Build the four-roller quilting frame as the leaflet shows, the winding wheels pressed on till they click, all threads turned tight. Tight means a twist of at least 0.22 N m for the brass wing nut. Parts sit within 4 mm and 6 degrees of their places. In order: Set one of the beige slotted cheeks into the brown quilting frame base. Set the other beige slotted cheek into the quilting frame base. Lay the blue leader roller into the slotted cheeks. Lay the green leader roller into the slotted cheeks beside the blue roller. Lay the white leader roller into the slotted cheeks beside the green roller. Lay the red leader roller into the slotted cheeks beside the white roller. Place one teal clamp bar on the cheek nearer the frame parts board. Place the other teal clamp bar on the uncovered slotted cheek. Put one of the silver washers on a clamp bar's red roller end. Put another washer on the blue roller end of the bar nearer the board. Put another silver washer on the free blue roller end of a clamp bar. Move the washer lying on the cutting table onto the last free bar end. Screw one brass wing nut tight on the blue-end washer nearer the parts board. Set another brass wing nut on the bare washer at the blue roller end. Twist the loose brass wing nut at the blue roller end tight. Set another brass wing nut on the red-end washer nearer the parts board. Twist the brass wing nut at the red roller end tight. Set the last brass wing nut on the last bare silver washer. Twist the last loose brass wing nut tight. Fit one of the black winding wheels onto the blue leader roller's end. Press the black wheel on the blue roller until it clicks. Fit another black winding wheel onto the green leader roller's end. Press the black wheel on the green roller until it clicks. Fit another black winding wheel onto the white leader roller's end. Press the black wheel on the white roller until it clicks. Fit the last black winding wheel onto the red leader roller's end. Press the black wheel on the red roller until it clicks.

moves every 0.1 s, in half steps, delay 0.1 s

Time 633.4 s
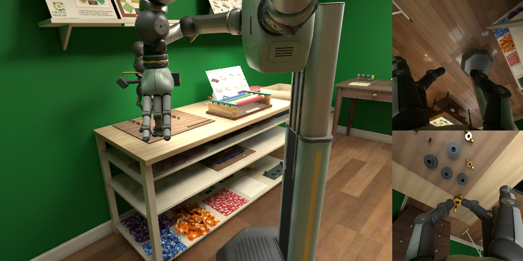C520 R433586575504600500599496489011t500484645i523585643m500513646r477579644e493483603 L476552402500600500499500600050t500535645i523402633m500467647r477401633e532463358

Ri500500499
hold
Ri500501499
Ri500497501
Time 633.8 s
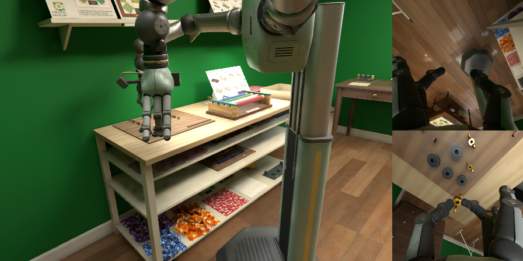C520 R434584576504600501600496496011t500484645i523583643m500513646r477578645e493482604 L476552402500600500499500600050t500535645i523402633m500467647r477401633e532462358

Ri500495502 B500496494
B499490485
B498484474
B497477463
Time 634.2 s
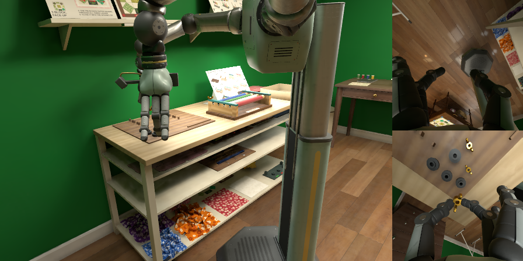C520 R435584580504600501600496494011t500484645i523580644m500513646r477578645e496482607 L474552405500600501501499600050t500535645i523402633m500467647r477401633e529463361

B496470453
B495465445
B494461437
B494458431
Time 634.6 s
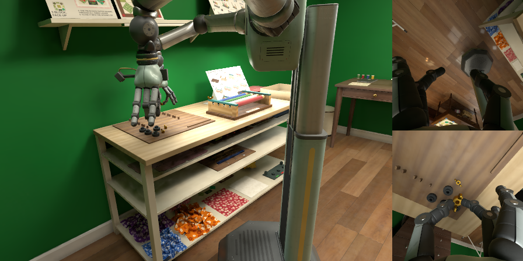C520 R450584612504600500598496481011t500484645i523579644m500513646r477578645e514482630 L465552434500600500515500599050t500535645i523402633m500467647r477401633e513462382

B493454426
B492451422
B492450420
B492451421
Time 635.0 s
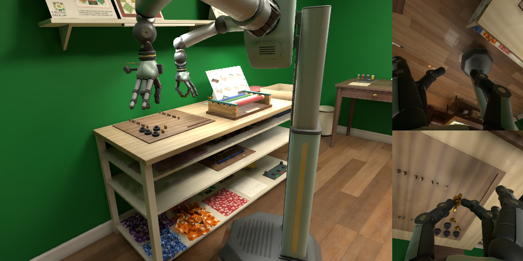C520 R483584657504600500591496460011t500484645i523579644m500513646r477578645e549482661 L458552480500600500536500593050t500535645i523402633m500467647r477401633e494463419

B492453423
B492454425
B493457431
B494461438
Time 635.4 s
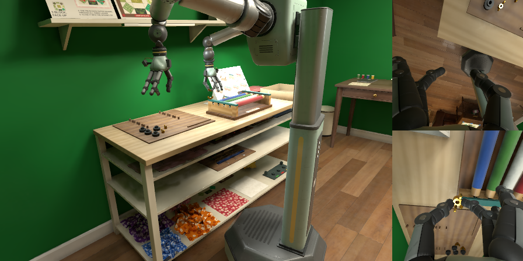C520 R529584697503600498579496439011t500484645i523579644m500513646r477578645e593482685 L463552531500600500557500582050t500535645i523402633m500467647r477401633e483463462

B495466444
B496471452
B498477463
B499484474
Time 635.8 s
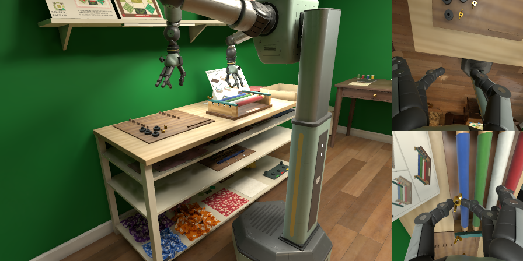C520 R567584719503600498568496427011t500484645i523579644m500513646r477578645e629482696 L474552566500600500570500571050t500535645i523402633m500467647r477401633e482462495

B499490484
hold
hold
hold
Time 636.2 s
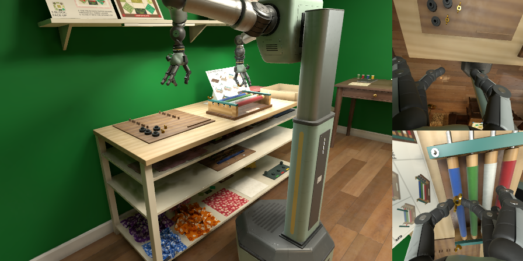C520 R580584724503600497564496423011t500484645i523579644m500513646r477578645e640482698 L479552577500600500574500567050t500535645i523402633m500467647r477401633e483463505

hold
hold
R506500501
hold
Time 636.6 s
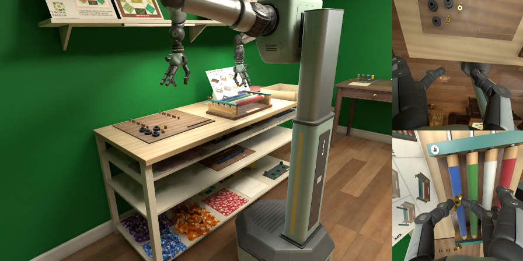C520 R579584724503600498564496423011t500484645i523579644m500513646r477578645e639482698 L478552576500600500574500567050t500535645i523402633m500467647r477401633e483463505

hold
hold
R507498508500490500500
R513498517500478500500
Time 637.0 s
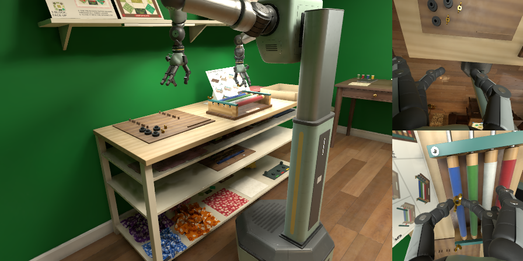C520 R579584724503600498564496423011t500484645i523579644m500513646r477578645e639482698 L478552576500600500574500567050t500535645i523402633m500467647r477401633e483462505

R521498533502464502500
R529498545502450502500
R534496552502440500500
R533494554502440500500
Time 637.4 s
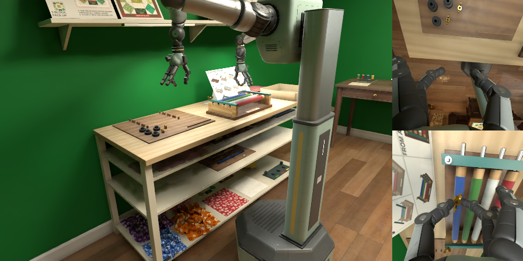C520 R583584731503600498582497443011t500484645i523579644m500513646r477578645e640481698 L478552576500600500574500567050t500535645i523402633m500467647r477401633e483463505

R534494552500440502500
R532494550500442502500e492504500
R524494538502456500500e492508500
R518496522502472500500
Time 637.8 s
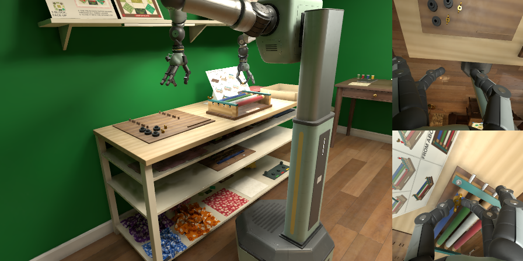C520 R589583743503600499599497483011t500484645i523579644m500513646r477578645e639480698 L478552576500600500574500567050t500535645i523402633m500467647r477401633e483463505

R508502510
R504506501500496500500
hold
R502500498
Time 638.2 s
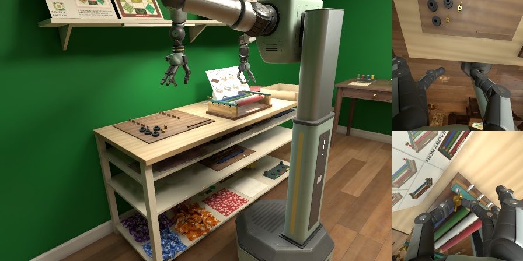C520 R591584746503600500600497496011t500484645i523579644m500513646r477578645e639481698 L478552576500600500574500567050t500535645i523402633m500467647r477401633e483463505

hold
hold
R502506498
R502516498
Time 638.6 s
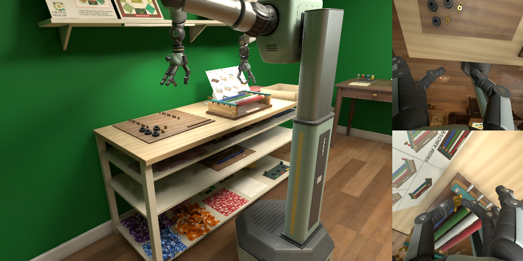C520 R592584746503600500600497496011t500484645i523579644m500513646r477578645e639481698 L478552576500600500574500567050t500535645i523402633m500467647r477401633e483463505

R505526497502500502500
R505528497
R505524497
R502514498
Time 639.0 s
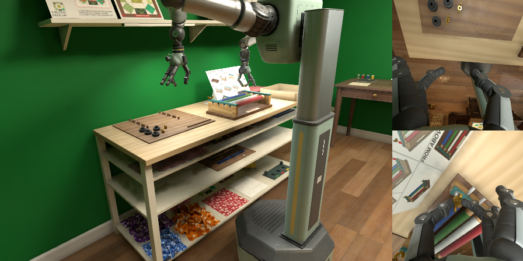C520 R592590746502600500600498496011t500484645i523579644m500513646r477578645e639484698 L478552576500600500574500567050t500535645i523402633m500467647r477401633e483463505

R502506498
hold
hold
hold
R502500498
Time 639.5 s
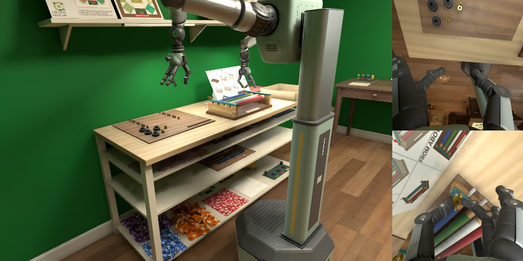C520 R592591746502600500600498496011t500484645i523579644m500513646r477578645e638485698 L478552576500600500574500567050t500535645i523402633m500467647r477401633e483463505

R500504498
R500506498
R502508498
R502508498
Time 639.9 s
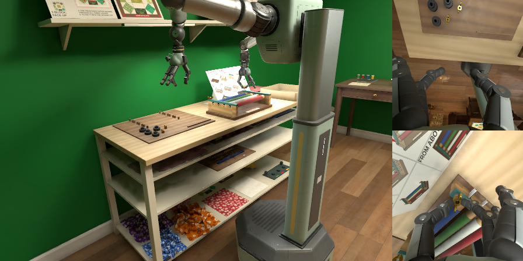C520 R592593746502600500600498496011t500484645i523579644m500513646r477578645e638486698 L478552576500600500574500567050t500535645i523402633m500467647r477401633e483463505

R503508497
R503506497
R502508498i500499501m500485494
hold
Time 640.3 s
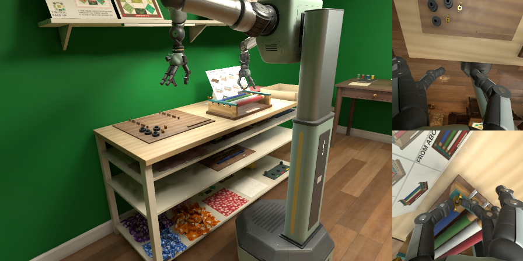C520 R592595746502600500600498496011t500484645i523579644m500513646r477578645e637487698 L478552576500600500574500567050t500535645i523402633m500467647r477401633e483463505

R502498498
R502498498
hold
hold
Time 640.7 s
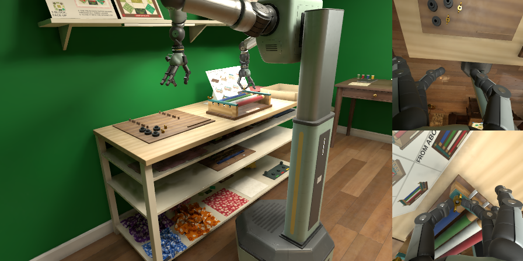C520 R592594746502600500600498496011t500484645i523578645m500513646r477578645e637487698 L478552576500600500574500567050t500535645i523402633m500467647r477401633e483463505

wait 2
Rt500509496m500488496
R504498499t500504499m500495499
Rt500499500m500501500e498512498
hold
R504498499t500499500
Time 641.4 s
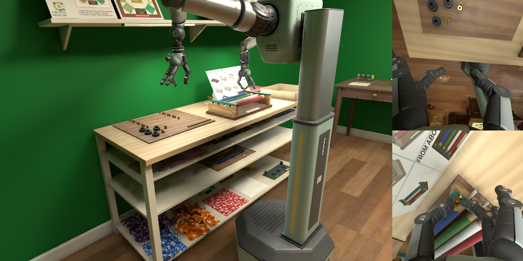C520 R592594746502600500600498497013t500483645i523578645m500514647r477578645e638488698 L478552576500600500574500567050t500535645i523402633m500467647r477401633e483462505

R504496501m500501500
R510496521t500498500m500503500
R519498543t500494499i500507496m500507500r500507496
R535500545t500490499i500514492m500510500r500514492
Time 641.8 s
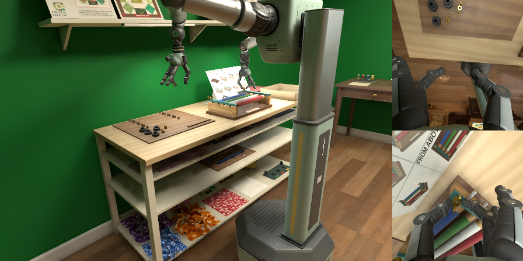C520 R592594748502600500600498497017t500481646i523578645m500515646r477578645e637488698 L478552576500600500574500567050t500535645i523402633m500467647r477401633e483463505

R547500531i500516491m500510500r500517490
R558496507t500494500i500516490r500513491
R560496480i500512491r500512491
R539496453i500508493r500509493
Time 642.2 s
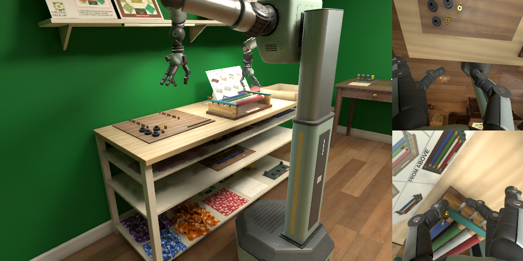C520 R601594755502600500600498496036t500472645i523594636m500525646r477593637e639489698 L478552576500600500574500567050t500535645i523402633m500467647r477401633e483463505

R509496441
R474496439500498500500i500503498
R448498448500494500500i500502498
R441500479498492500500i500504496
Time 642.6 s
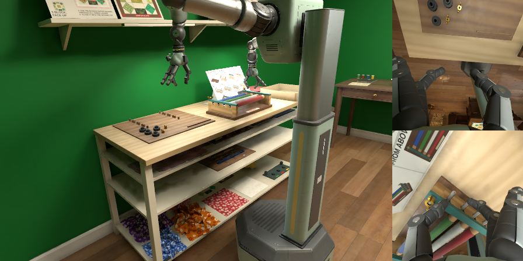C520 R604594744502600501600498497037t500472645i523598633m500527646r477603629e652486699 L479552576500600500574500567050t500535645i523402633m500467647r477401633e483462505

R450500512498492500500i500503497
R471500541500492500500
R497500553500492502500
R527500547500492502500
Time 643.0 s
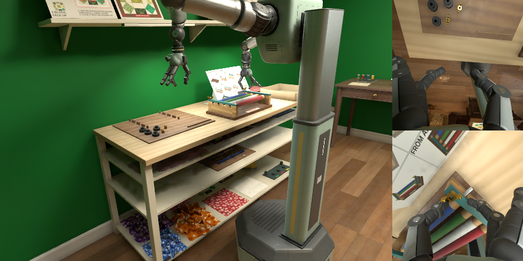C520 R594594745502600500600498503037t500473645i523602630m500527646r477602629e641488698 L478552576500600500574500567050t500535645i523402633m500467647r477401633e483462505

R548498533502494500500t500498500
R557498502502494500500
R552498477500492500500t500502500
R528498455500492500500t500504500
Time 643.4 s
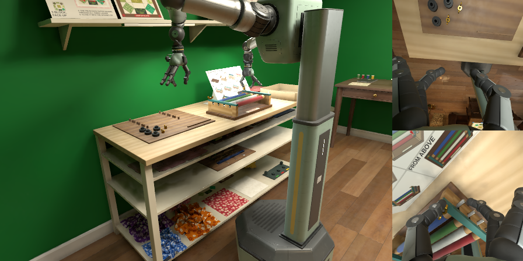C520 R601594752501600500600499509041t500468645i523602629m500527646r477602629e642488698 L478552576500600500574500567050t500535645i523402633m500467647r477401633e483463505

R502500443500492500500
R471498453500492500500t500504499
R451498473500492500500t500502500
R446500504498490500500
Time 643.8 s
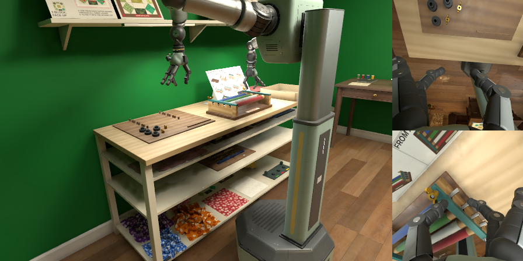C520 R603594743501600500599499514036t500473645i523602629m500527646r477602629e651486699 L479552576500600500574500567050t500535645i523402633m500467647r477401633e483463505

R456500531498492500500t500498500
R481500549500492500500
R511500554502492502500t500496500e458526495
R539498539502494502500e494518501
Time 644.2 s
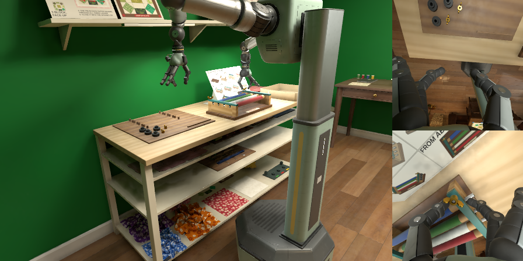C520 R594595748502600499598499521036t500474644i523602629m500527646r477602629e637488698 L478552576500600500574500567050t500535645i523402633m500467647r477401633e483462505

R556500516500494500500t500498500e522506501
R556498488500492500500
R543498462500492500500t500502500
R516498446500492500500t500504500
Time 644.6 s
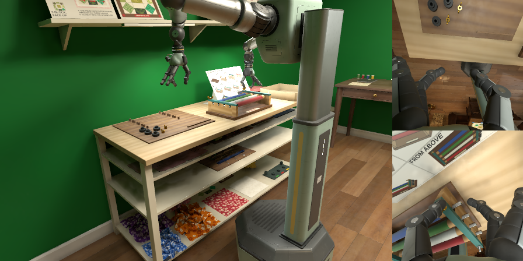C520 R602595753501600500597500526041t500468645i523602629m500527646r477602629e642489698 L478552576500600500574500567050t500535645i523402633m500467647r477401633e483463505

R485498446500492500500
R459498462500492500500t500502500
R445498490500492500500
R451500520500492500500
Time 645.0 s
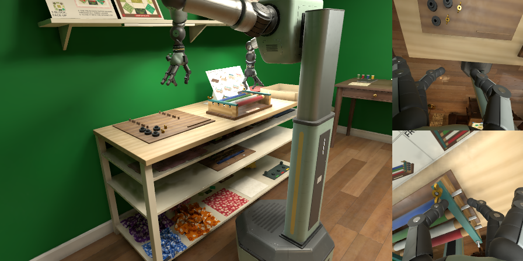C520 R601595744501600500595500531036t500473645i523602629m500527646r477602629e649487699 L479552576500600500574500567050t500535645i523402633m500467647r477401633e483463505

R468502542500492500500t500498501
R499500551500492500500
R524498548500492500500t500498501
R547498527502492500500t500499500
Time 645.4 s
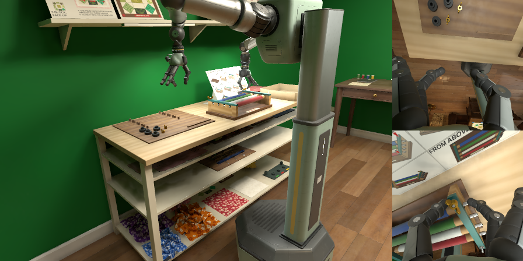C520 R593595751501600499593500537038t500472645i523602629m500527646r477602629e635490697 L478552576500600500574500567050t500535645i523402633m500467647r477401633e483463505

R557498502502492502500
R546498475500494502500t500502499
R528500455500494500500t500503499
R512498464t500503499
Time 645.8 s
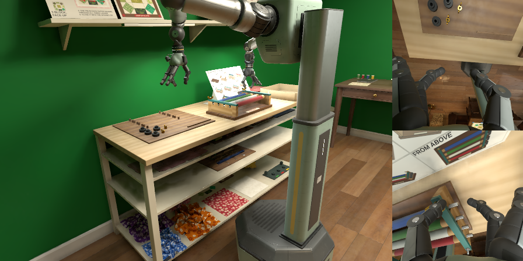C520 R602595753500600499591501542040t500469646i523602629m500527646r477602629e643489698 L478552576500600500574500567050t500535645i523402633m500467647r477401633e483463505

R502498480
Rt500501500
hold
Rt500499500
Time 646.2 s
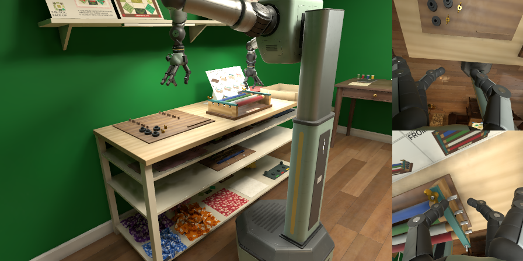C520 R604595749500600500590500544036t500473644i523602629m500527646r477602629e648487698 L478552576500600500574500567050t500535645i523402633m500467647r477401633e483463505

Rt500498500
R491500484t500497500
R479498467t500496501
R463498471
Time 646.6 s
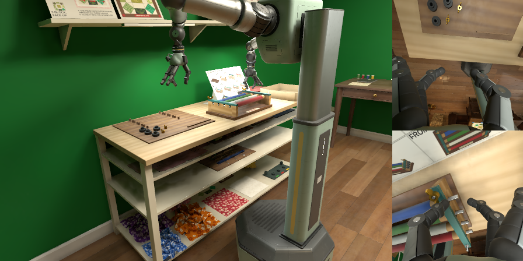C520 R603595748500600500590500544035t500474644i523602629m500527646r477602629e648487699 L478552576500600500574500567050t500535645i523402633m500467647r477401633e483463505

R450498495t500495501
R456500521t500495501
R474502543
R503500550500500500500t500496501
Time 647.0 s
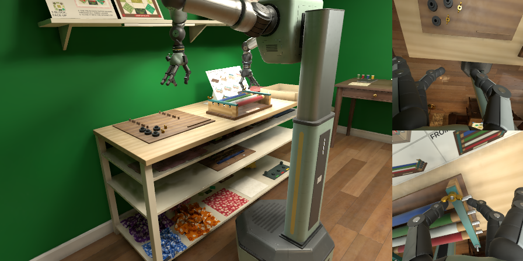C520 R594595746500600499590500544037t500472645i523602629m500527646r477602629e641488698 L478552576500600500574500567050t500535645i523402633m500467647r477401633e483463505

R532498542
R553498522
R559498494t500503500
R546498467t500505499
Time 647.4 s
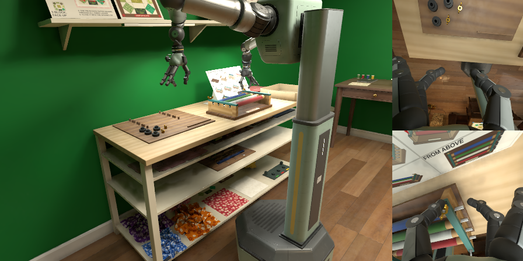C520 R598595755500600499590500544044t500466646i523602629m500527646r477602629e636491697 L478552576500600500574500567050t500535645i523402633m500467647r477401633e483463505

R525500442t500506499
R492498443t500505499
R465498453
R451500481
